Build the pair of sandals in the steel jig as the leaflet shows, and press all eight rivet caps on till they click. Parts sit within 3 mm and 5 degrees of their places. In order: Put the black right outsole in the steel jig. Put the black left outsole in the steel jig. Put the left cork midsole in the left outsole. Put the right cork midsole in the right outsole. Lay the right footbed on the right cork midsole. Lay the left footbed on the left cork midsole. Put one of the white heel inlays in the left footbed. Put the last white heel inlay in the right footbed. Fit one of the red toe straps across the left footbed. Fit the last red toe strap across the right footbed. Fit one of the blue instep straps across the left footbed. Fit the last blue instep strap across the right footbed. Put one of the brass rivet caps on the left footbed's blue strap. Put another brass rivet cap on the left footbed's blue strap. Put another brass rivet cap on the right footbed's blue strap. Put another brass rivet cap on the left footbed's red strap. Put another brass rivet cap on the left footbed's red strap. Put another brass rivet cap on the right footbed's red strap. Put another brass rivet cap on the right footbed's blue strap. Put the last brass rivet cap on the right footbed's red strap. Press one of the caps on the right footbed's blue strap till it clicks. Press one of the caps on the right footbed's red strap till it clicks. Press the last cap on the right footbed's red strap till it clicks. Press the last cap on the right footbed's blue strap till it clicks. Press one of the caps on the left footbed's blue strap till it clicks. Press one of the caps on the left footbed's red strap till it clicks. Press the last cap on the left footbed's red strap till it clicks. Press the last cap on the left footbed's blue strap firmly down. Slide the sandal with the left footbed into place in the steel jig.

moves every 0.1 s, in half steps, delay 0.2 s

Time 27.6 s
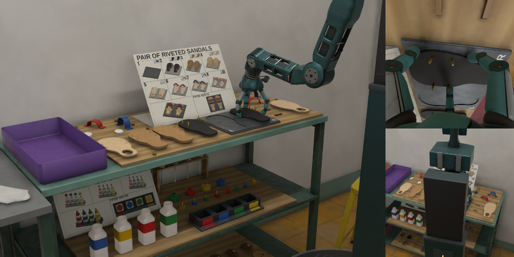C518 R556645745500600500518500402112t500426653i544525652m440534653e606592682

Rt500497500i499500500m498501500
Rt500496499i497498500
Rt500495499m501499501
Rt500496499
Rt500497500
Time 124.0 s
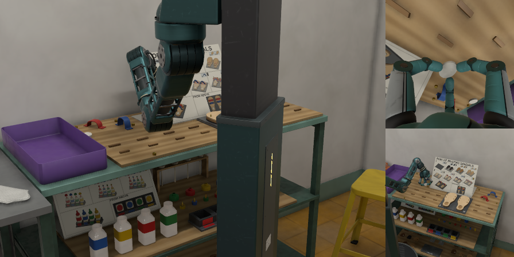C518 R470635702500600500419500442031t500476636i520512636m479512636e473617642

B500500419
Ri495496497m506495496 B500500422
B500500427
B500500433
B500500441
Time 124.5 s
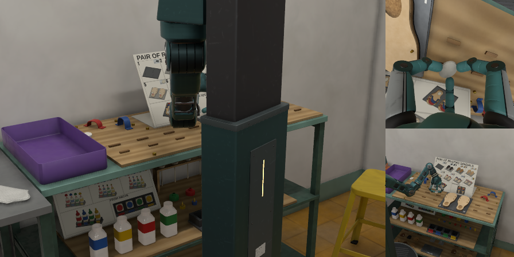C518 R508635707500600500406500467031t500476636i520512636m479512636e494617648

Ri495496498m506495496 B500500451
Rm506495496 B500500462
Rm506495496 B500500474
R498498501i495496497m506495496 B500500486
R496500502i495496497m506495496
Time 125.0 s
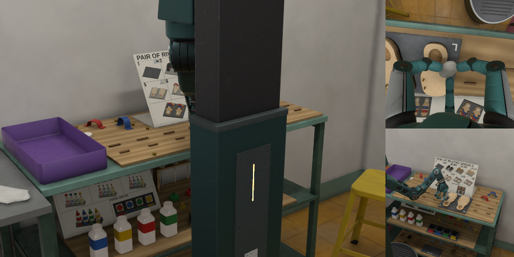C518 R533635704500600500401500485031t500476636i520512637m479512636e507617649

Ri495496497m506495496
Ri495496497m506495496
Ri495496497m506495496
Ri495496497m506495496
Ri495496497m506495496
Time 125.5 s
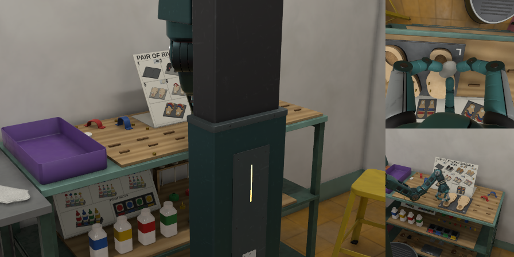C518 R534635704500600500401500487031t500476636i520512637m479512636e507616650

Ri495496497m506495496
Ri495496497m506495496
Ri495496497m506495496
Ri495496497m506495496
R500500500500498500500i495496497m506495496
R503504503500488500500i495496497m506494496
R505508507500474500500i495496497m506494496
R508512510500458500500i495496497m506494496
R511516511500446500500i495496497m506494496
R513516510500442500500i495496497m506494496
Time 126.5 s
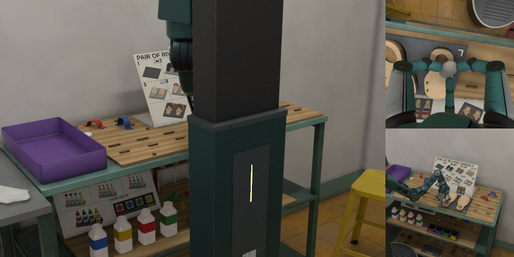C518 R535637706500600500405500470031t500476636i520512637m479512636e508618648

R511516511502446499500i495496497m506494496
R508512510502458499500i495496497m506494496
R507508506502472499500i495496497m506494496
R503504503501486502500i495496497m506494496
Ri495496497m506494496
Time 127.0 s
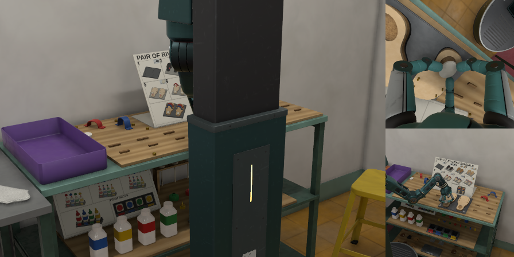C518 R538640708500600500425500433031t500476636i520512637m479512636e510621644

R500500500i495496497m506494496
Ri495496497m506494496
Ri495496497m506494496
Ri495496497m506494496
Ri495496497m506494496
Ri495496497m506494496
Ri495496497m506494496
Ri495496497m506494496
Ri495496497m506494496
R500500500499500498500i495496497m506494496
R500506500493500494500i495496497m506494496
R498512501487498490500i495496497m506494496
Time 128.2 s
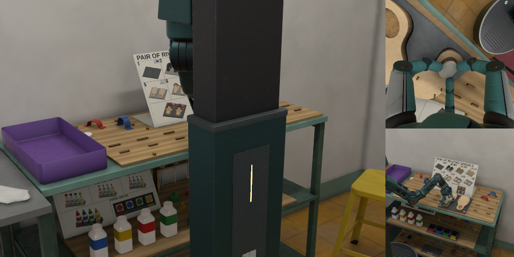C518 R538640708500600500427500432031t500476636i520512637m479512636e511621644

R498512501485498491500i495496497m506494496
R498510501488500492500i495496497m506494496
R499508498i495496497m506494496
R499506498i496496497m506494496
R498504501i496496497m506494496
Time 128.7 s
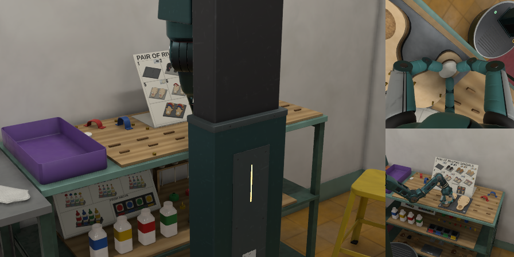C518 R538643708507599490427498432031t500476636i520512637m479512636e509619646

R497502503i496496497m506494496
R499504503507500506500i496496497m506494496
R502504499515500509500i496496497m506494496
R503504497515500509500i496496497m506494496
R501502497512500508500i496496497m506494496
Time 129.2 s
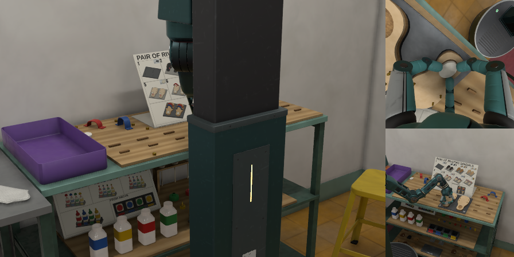C518 R538644708503600495427499432031t500476636i520512637m479512636e509621644

Ri496496497m506494496
Ri496496497m506494496
Ri496496497m506494496
Ri496496497m506494496
Ri496496497m506494496
Ri496496497m506494496
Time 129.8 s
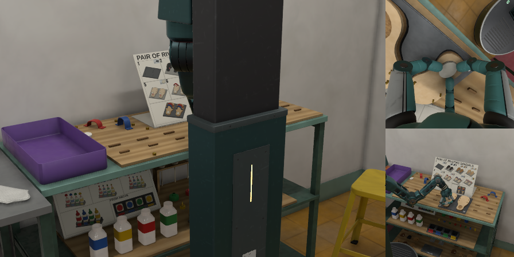C518 R538645708500600500427500432031t500476636i520512637m479512636e510622642

Ri496496497m506494496
Ri496496497m506494496
Ri496496497m506494496
Ri496496497m506494496
Ri496496497m505494496
Rt500505497i497497498m504495497
Rt500502499i499499499m501498499
Rt500499500i501500500m499500500
Rt500498500i501501500m499501500
Rt500497500i502501500m498501500
Rt500494500i506504500m494503500
hold
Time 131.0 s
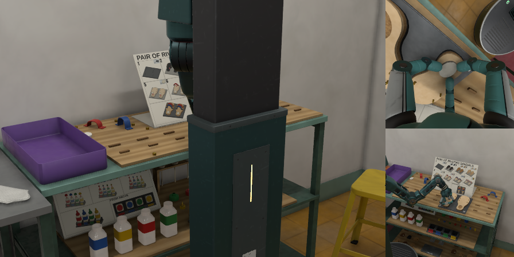C518 R538645708500600500427500432034t500474636i521512637m478513637e510622642

hold
hold
hold
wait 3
R500484500
R500466500
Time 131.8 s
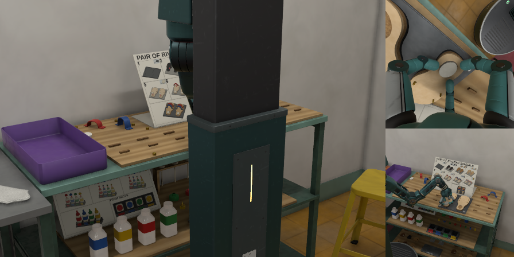C518 R538645708500600500427500432046t500469636i527515637m473516637e510622642

R502456499
R500462500
R500476500
hold
R500498500
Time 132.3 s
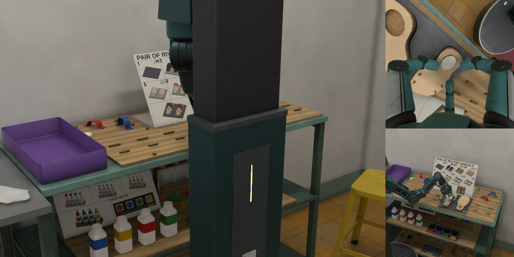C518 R538636708500600500427500432046t500469636i527515637m473516637e511619646

hold
hold
Rt500513503i496498503m504498503
Rt500528510i495497516m504498516
Rt500544508i491495522m507496523
Rt500551495i491495518m510494518
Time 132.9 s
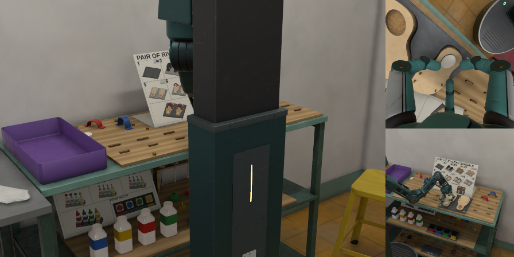C518 R538636708500600500427500432034t500482642i525514644m474515643e511619646

Rt500537489
hold
Rt500504497i496498500m503498500
Rt500495503i496498497m503498496
Rt500486509i495497484m507496485
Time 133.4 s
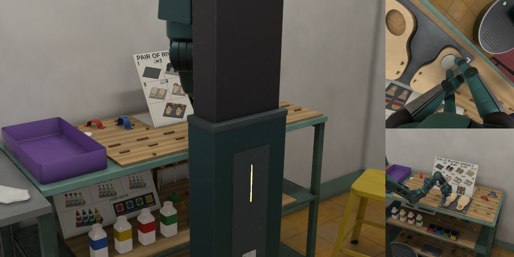C518 R538636708500600500427500432030t500532637i516509662m484509661e511619646

Rt500475513i498499465m503498466
Rt500479510i505503460m495503459
Rt500480508i508504469m492505469
Rt500482510i503502481m499500481
Rt500490504i503502496m497502497
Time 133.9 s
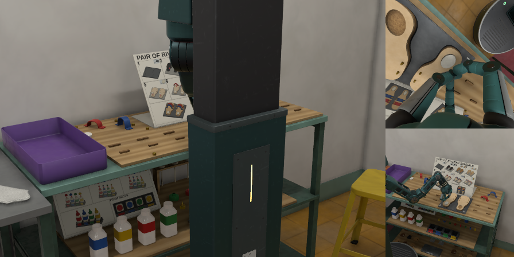C518 R538636708500600500427500432013t500510649i515509620m485509620e511619646

Ri501501498m498501498
R500496500
R500480500i500500498
R498466501
R491472510507504506500
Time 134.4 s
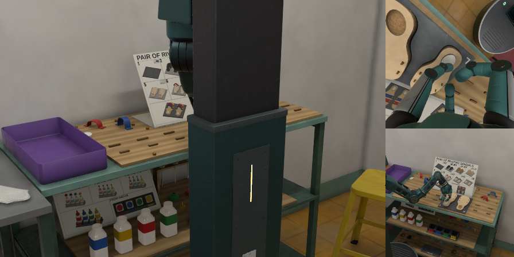C518 R538633708500600500427500432009t500500652i517510613m483510613e511618647

R481488521514510514500
R466492538523518523500
R454488551529524534500
R444482560535528542500
R440474564537530548500
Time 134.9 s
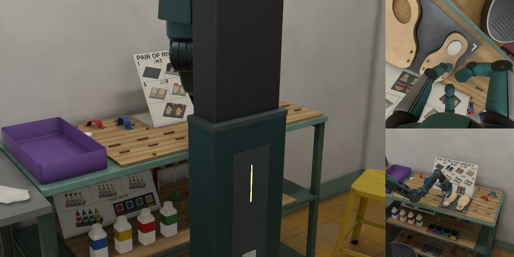C518 R529629718482597519418496442010t500500652i517510613m483510613e512616649

R440466564537532552500
R442458563535532555500
R447450556532532556500
R450446553530532557500
R458440550526532558500
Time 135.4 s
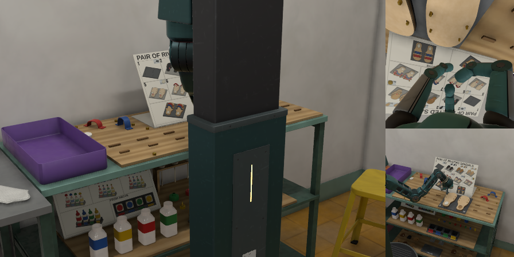C518 R515620733455573552412474461010t500500652i517510613m483510613e512616648

R464438543523530562500
R470434538521528563500
R475436534520528563500
R482434531516526565500
R487436527514524566500
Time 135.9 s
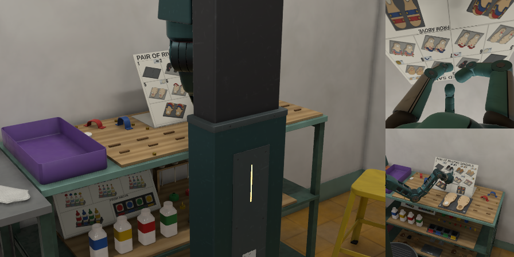C518 R505602745444531577428435474010t500500652i517510613m483510613e512617648

R495438524510524567500
R499442520508522568500
R504446516506520567500
R508452514501518566500
R511458511499518565500
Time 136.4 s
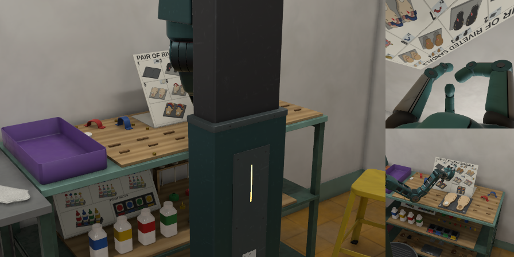C518 R504585752456492589472407478010t500500652i517510613m483510613e512617648

R513462510499516565500
R514468507496514564500
R516474507494512565500
R518478506492512566500
R517486504490510565500
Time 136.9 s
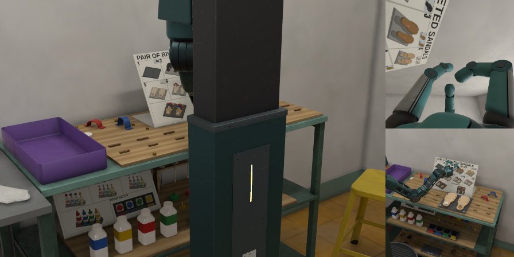C518 R508575754479475595526405481010t500500652i517510613m483510613e512617648

R514490503488508565500
R512496502487508568500
R508500503485506569500
R503506501481504570500
R500508500479502569500
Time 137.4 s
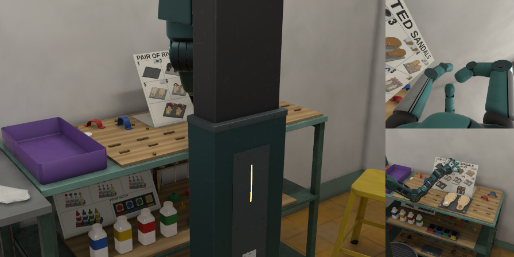C518 R512573755501480598575435486010t500500652i517510613m483510613e512617648

R497512497478500567500
R492512497478498567500
R487516495477496566500
R481516495476494564500
R475516493474492563500
